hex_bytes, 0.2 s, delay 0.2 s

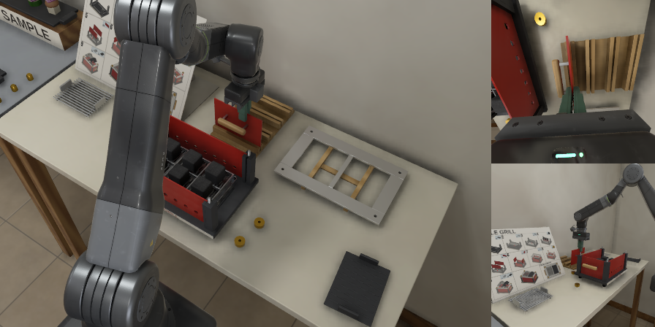R 12 869 857, 0 100 -1, 55 1 84, 3. Base. Camera 984, 1 78 63, 100 -2 0

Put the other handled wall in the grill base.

7886EA60F7DC7EE5AFFFF800800800
